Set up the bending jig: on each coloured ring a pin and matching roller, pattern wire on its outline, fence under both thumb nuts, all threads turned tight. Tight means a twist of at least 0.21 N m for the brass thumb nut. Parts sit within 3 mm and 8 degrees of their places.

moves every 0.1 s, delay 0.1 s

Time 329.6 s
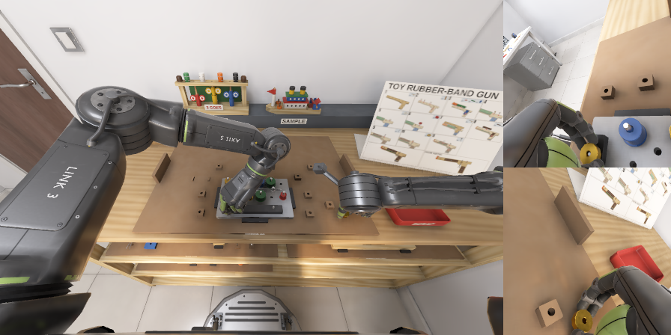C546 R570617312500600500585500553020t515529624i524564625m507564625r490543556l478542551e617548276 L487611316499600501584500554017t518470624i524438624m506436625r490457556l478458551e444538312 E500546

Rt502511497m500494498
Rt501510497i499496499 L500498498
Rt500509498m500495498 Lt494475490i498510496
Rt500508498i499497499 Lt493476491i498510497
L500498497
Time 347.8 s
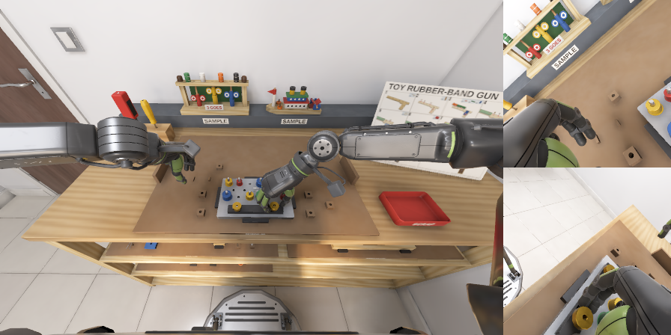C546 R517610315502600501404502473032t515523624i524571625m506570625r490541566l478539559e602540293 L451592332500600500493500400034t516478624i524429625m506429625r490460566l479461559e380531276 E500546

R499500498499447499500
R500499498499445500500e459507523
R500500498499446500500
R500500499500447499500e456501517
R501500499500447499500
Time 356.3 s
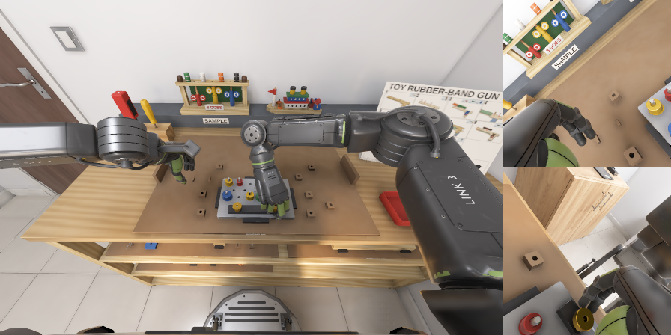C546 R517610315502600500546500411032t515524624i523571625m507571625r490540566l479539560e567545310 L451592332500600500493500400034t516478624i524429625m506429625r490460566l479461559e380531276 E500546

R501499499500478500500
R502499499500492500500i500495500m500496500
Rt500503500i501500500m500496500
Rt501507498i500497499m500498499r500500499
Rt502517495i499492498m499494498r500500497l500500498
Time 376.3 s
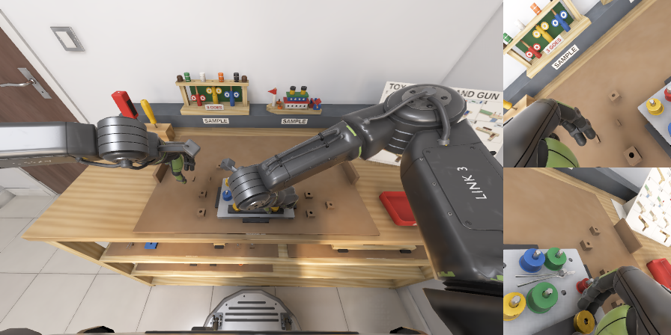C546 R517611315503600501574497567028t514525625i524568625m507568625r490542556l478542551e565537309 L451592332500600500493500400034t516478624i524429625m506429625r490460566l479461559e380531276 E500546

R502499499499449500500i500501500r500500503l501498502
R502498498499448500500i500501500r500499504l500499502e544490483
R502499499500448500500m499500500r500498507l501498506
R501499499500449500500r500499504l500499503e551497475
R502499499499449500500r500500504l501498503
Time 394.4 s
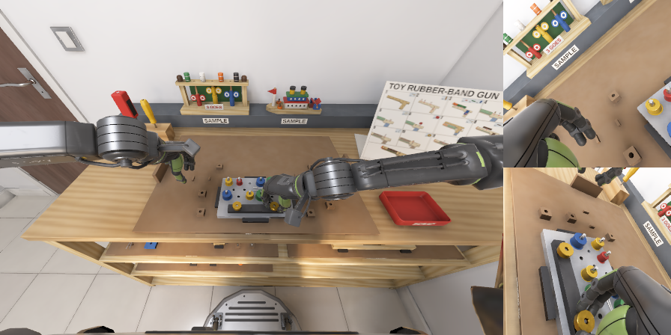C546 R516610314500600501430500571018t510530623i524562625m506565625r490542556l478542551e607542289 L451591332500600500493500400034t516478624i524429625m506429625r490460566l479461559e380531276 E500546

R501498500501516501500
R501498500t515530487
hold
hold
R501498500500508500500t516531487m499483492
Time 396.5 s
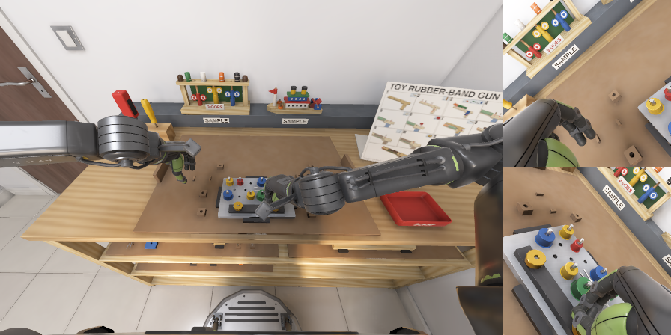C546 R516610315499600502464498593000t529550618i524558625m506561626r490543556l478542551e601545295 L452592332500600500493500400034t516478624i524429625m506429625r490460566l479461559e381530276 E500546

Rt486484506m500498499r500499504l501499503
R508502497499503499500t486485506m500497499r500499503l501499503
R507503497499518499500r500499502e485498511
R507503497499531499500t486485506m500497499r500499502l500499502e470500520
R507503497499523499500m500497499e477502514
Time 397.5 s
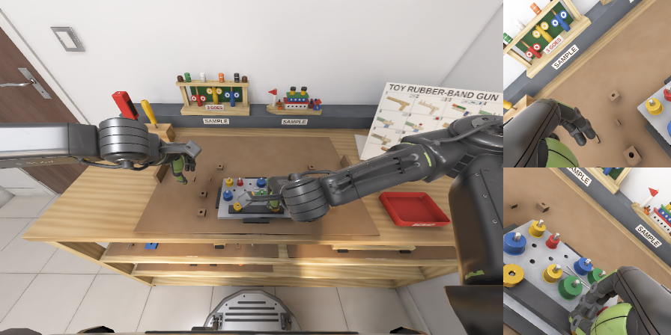C546 R516610316498600502497497600000t529545620i524558626m506562626r490541563l478539557e592545301 L452592332500600500493500400034t516478624i524429625m506429625r490460566l479461559e381531276 E500546

R506506495498525498500t486488504r500500501
R506506495498519498500
Rt487490503
Rt488493503i500499499m500496499r500500499
Rr500500498l500501499
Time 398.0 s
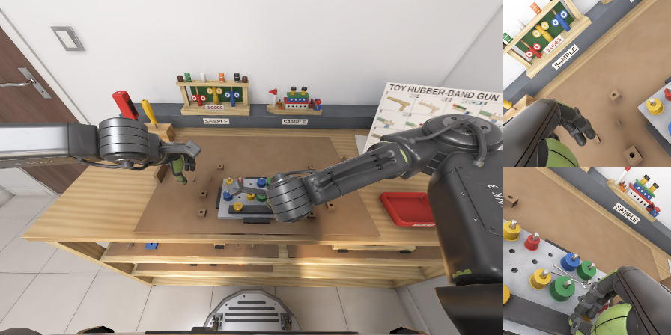C546 R517609316499600503523498597003t527542621i524558626m506563626r490541564l479539558e585547304 L452592332500600500493500400034t516478624i524429625m506429625r490460566l479461559e381531276 E500546

Rt492494503i499498499m500495498l500500498
R506506495498498498500t492491503i500502500m500498498r500500499l500500499
R506506495498496498500t491485504i500508501m500504499r500500502l500500501
R506506495499494498500t491481504i501512501m500507500l500500502e503498498
R505506495499491498500t490479504i500511500m500508500e507497497
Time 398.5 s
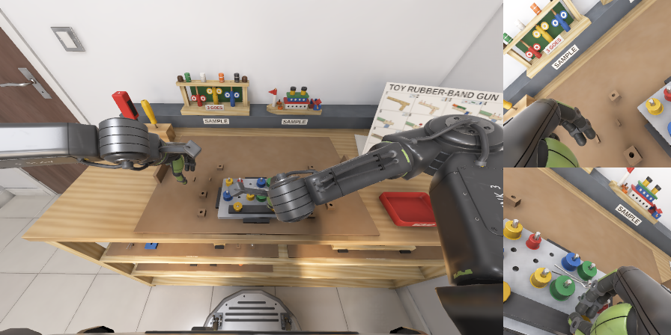C546 R517609316499600503520498598006t529542621i524562625m506564625r490541563l479539557e586547304 L451592332500600500493500400034t516478624i524429625m506429625r490460566l479461559e381531276 E500546

R505506495498476498500t487475504m500505500r500500502l500500502e523497488
R505506494498459497500t485472505e540497478
R507506493499451497500t482470504e545498471
R507506495500450498500t480474502e542498469
R502501499500453500500t494499499e529490474
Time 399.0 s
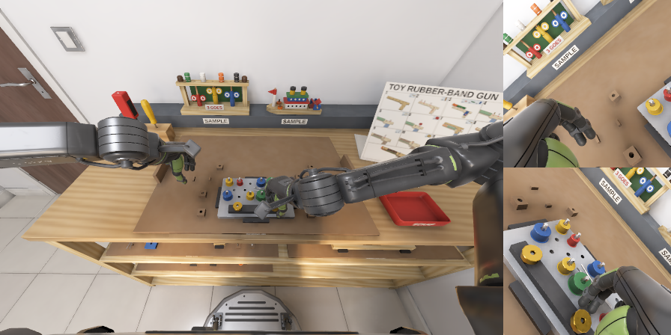C546 R518611315501600501460500592041t514515625i524571625m506571625r490541566l478539560e600545296 L451592332500600500493500400034t516478624i524429625m506429625r490460566l479461559e380531276 E500546

R500500499500456499500t502509500
R500499499500461500500t505512500e508482488
R500499499500467500500t504508500
R500499500500471500500i500499500
R500499500501474501500t501502500e500504501
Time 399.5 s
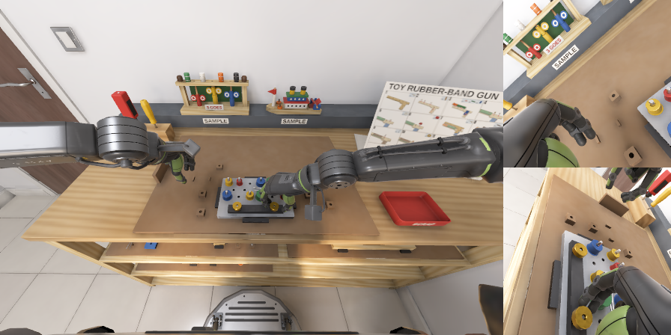C546 R517611315501600500409501541034t514522624i524571625m506571625r490541566l478539560e608537287 L451592332500600500493500400034t516478624i524429625m506429625r490460566l479461559e380531276 E500546

R501499500501484501500
R501500499
R500499499500499500500
hold
hold
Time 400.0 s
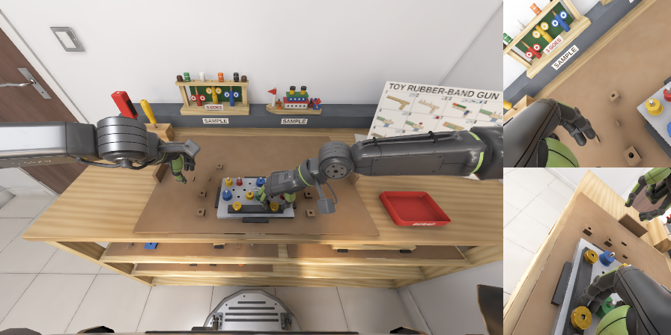C546 R517611315500600501403500523032t515523624i524570625m506571625r490541566l478539560e607538287 L451592332500600500493500400034t516478624i524429625m506429625r490460566l479461559e380531276 E500546

R501499499500496500500t500499500i500501500m500501500
R501499499500493500500
R500499499500495500500
R500497499
R500491499
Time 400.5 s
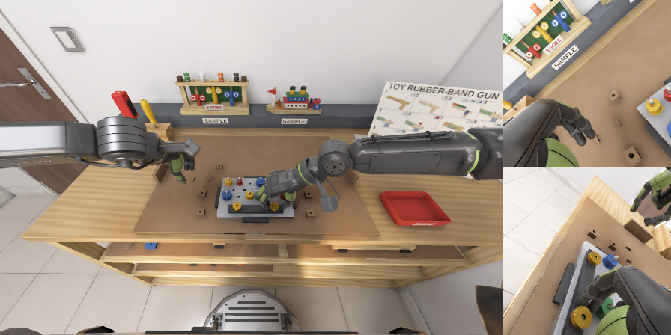C546 R517610315500600501401500516034t515522624i524571625m506572625r490541566l478539560e607539287 L451592332500600500493500400034t516478624i524429625m506429625r490460566l479461559e380531276 E500546

R500484499
R500477499
R501473499500501500500
R503472501500505500500
R506473503500509500500e503484490
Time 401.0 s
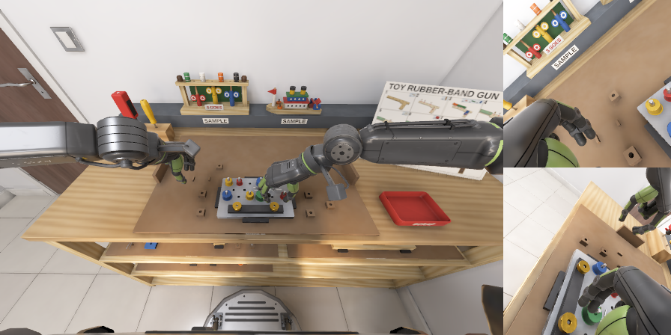C546 R517600315500600501402500517034t515522624i524571625m506572625r490541566l478539560e609536285 L451592332500600500493500400034t516478624i524429625m506429625r490460566l479461559e380531276 E500546

R515474507500512500500
R524478512499514500500
R531486517499515500500
R534494519500515500500
R533499518500515500500
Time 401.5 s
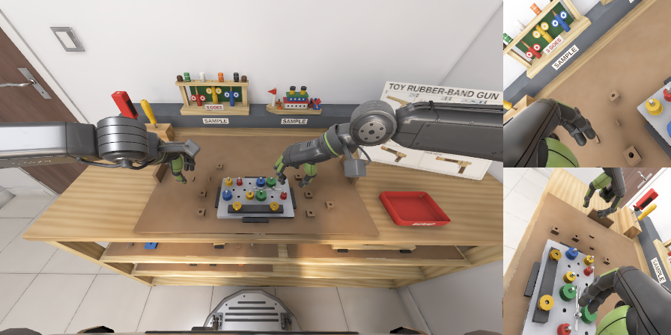C546 R529589322500600500409500541034t515522624i524571625m506572625r490541566l478539560e615532276 L451592332500600500493500400034t516478624i524429625m506429625r490460566l479461559e380531276 E500546

R529501515500513499500e510503486
R520503509500508499500e506502491
R510504505500504500500e503501496
R503503501500502500500
hold
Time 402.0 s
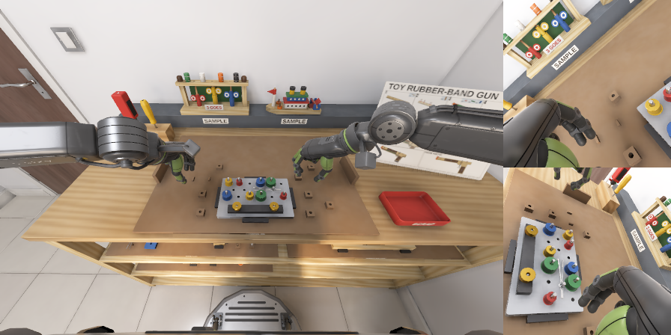C546 R540591328500600500417500556034t515522624i524571625m506572625r490541566l478539560e619534270 L451592332500600500493500400034t516478624i524429625m506429625r490460566l479461559e380531276 E500546

R500499499
hold
hold
hold
hold
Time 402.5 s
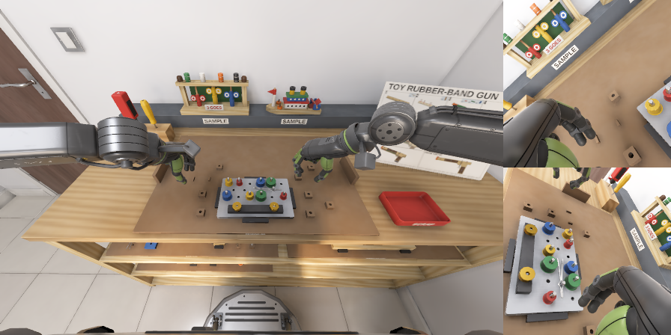C546 R540591328500600500417500556034t515522624i524571625m506572625r490541566l478539560e620534270 L451592332500600500493500400034t516478624i524429625m506429625r490460566l479461559e380531276 E500546

hold
hold
hold
hold
hold
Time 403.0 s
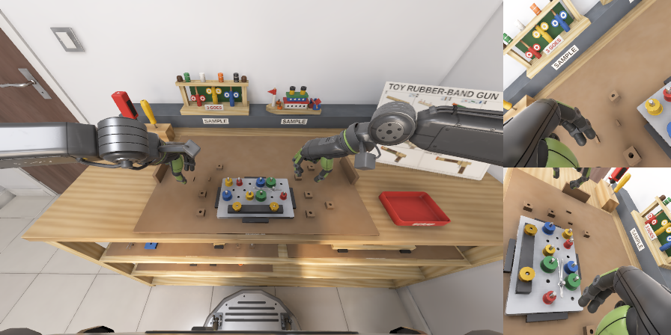C546 R540591328500600500417500556034t515522624i524571625m506572625r490541566l478539560e620534270 L451592332500600500493500400034t516478624i524429625m506429625r490460566l479461559e380531276 E500546

done
